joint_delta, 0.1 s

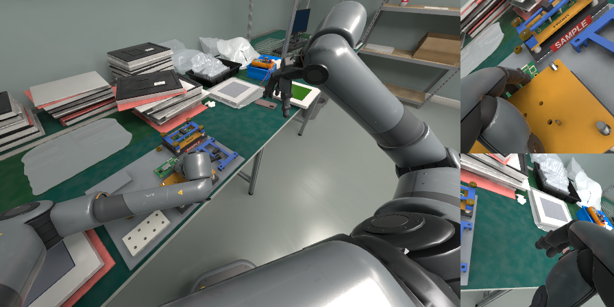R joints 25 71 3 133 67 -97 46, 503 -291 334, 0 0 -100, 100 0 0, 96, tips 17 -13 122, 29 106 123, 6 107 125, -18 107 121. L joints 55 37 -79 117 27 -104 119, 492 26 64, 1 -1 -100, -86 -51 0, 96, tips 20 25 116, 31 -120 116, 6 -113 120, -19 -115 116. Torso joints 594. Base. Camera 123 -23 596, 63 -19 -75, -29 -96 0

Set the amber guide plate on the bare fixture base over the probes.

R500501503501502498501500 L502499501504502489498500t500496502i499507504m500500500r500503501 B500500500
